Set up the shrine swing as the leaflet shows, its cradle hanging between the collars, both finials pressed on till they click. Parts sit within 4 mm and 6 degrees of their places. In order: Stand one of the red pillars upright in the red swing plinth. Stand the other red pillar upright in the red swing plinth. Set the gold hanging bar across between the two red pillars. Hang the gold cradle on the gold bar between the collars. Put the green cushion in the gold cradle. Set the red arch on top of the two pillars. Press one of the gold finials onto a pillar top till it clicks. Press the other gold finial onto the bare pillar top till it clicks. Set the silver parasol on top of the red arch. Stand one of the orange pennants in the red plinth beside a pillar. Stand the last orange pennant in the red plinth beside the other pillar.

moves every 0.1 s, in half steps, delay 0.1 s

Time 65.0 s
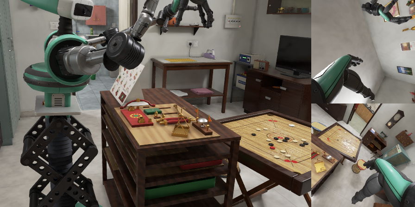C517 R534506520500600499593500537096t515488623i521606624m504606625r487607622l472604602e478528480 L549480605596501474515580558096t515512623i521394624m504394625r487393622l472396602e438527670

L508536454438520604500e496454484
L494556446440520610500e498462482
L484574448440512616500e500462480
L474594448446504620500e496460480
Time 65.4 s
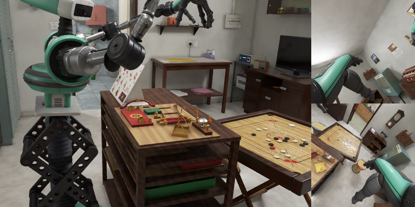C517 R534506520500600499593500537096t515488623i521606624m504606625r487607622l472604602e478528481 L547494594567553448448583519096t515512623i521394624m504394625r487393622l472396602e438519667

L472612466456492616500e498468482
L474624486468480608500e502480482
L478632506478470600500e504490484
L482634526486460590500e510496484
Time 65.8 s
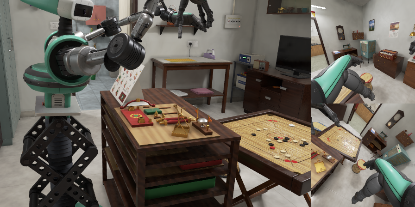C517 R533506520500600499593500537096t515488623i521606624m504606625r487607622l472604602e478528481 L540521589520573435402521493096t515512623i521394624m504394625r487393622l472396602e438514663

L484630540496452578500e510500486
L484626552502448570500
L484618560506446560500
L482608566512444552500
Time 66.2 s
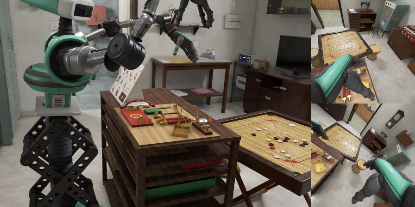C517 R534506520500600499593500537096t515488623i521606624m504606625r487607622l472604602e478528481 L536549599503578437415469458096t515512623i521394624m504394625r487393622l472396602e440515661

L480596568516444544500
L478584570518446538500e510510490
L478574568518450532500e512516492
L478562562520454526500e512514490
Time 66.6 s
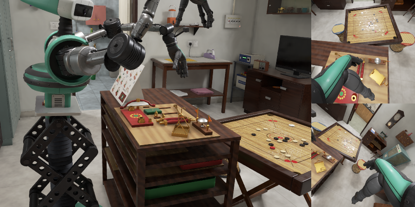C517 R534506520500600499593500537096t515488623i521606624m504606625r487607622l472604602e478528481 L532568615502585448451455425096t515512623i521394624m504394625r487393622l472396602e441518660

L478550556520458520500
L478542552518464516500
L480534546516468512500
L484526538516474510500
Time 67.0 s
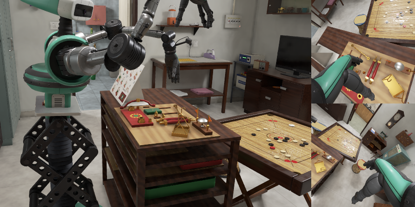C517 R534506520500600499593500537096t515488623i521606624m504606625r487607622l472604602e478528481 L527578626504592460480461410096t515512623i521394624m504394625r487393622l472396602e443519659

L486518530514480508500
L490512522510484506500
L494508514506490502500
L496504506
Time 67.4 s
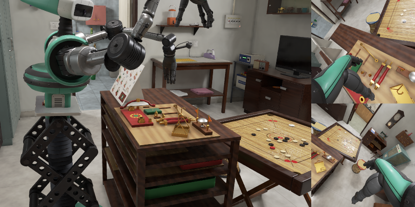C517 R534506520500600499593500537096t515488623i521606624m504606625r487607622l472604602e478528481 L525582632505594468493468406096t515512623i521394624m504394625r487393622l472396602e443519658

hold
hold
L500498500500500502500
hold
